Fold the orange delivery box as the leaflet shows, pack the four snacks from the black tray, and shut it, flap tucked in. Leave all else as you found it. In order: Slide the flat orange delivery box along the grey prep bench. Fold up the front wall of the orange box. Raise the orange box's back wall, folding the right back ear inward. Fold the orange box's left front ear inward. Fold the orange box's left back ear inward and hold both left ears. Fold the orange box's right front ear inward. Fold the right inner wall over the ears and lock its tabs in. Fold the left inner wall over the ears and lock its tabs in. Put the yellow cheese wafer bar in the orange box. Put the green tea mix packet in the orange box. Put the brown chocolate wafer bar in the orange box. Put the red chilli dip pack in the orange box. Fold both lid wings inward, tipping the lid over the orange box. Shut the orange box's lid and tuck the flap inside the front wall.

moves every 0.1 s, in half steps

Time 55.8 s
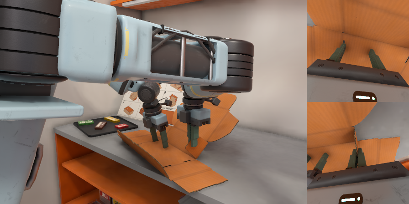C511 R532573439500600501551500414004e533503365 L506584478520597511547500412071e428494479

R498504504500512500500
R494506502505508490500
R487508499509500477500e510484486
R486510497513498473500
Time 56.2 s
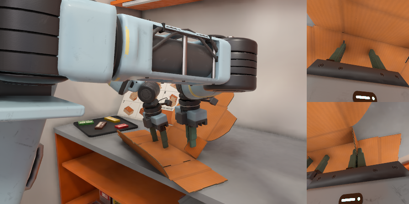C511 R531574439509599505545500411002e534502363 L506584478520597511547500412071e428494479

R486510497513498473500
R486512497513498473500
R486512497513498473500
R486514497513496475500
